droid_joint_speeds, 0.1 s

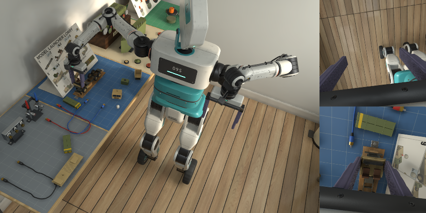R joints 79 120 -97 109 -90 73 -12, 190 -598 880, 0 0 -100, 0 -100 0, 57. L joints -12 130 40 111 135 -95 42, 339 281 1184, 0 0 -100, 0 -100 0, 128. Torso joints 377. Base. Camera 1269 308 2191, -64 -21 -74, -40 91 9

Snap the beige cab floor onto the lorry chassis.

[-0.03, 0.06, -0.14, 0.00, -0.03, -0.16, -0.02, 0.63, -0.01, 0.00, 0.00, 0.00, 0.00, 0.00, 0.00, 0.00, 0.000, 0.000, 0.000, 0.00]
